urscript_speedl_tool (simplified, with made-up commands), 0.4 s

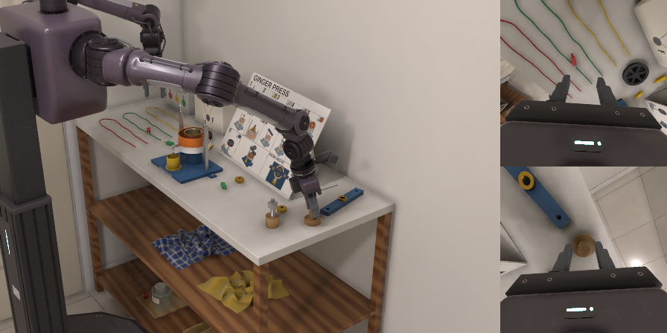R 178 995 1760, 23 97 6, 23 1 -97, 41. L -344 889 2417, 0 100 0, 98 0 -17, 48. Base. Camera 1040, 0 44 90, 100 0 0

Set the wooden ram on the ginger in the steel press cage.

right: speedl(in_tool([-0.003, -0.001, -0.001, 0.00, 0.00, 0.00]), a=5)
right: rq_move(252)
left: speedl(in_tool([0.000, 0.000, 0.000, 0.00, 0.00, 0.00]), a=5)
left: rq_move(143)
set_base([0.000, 0.000, 0.000])
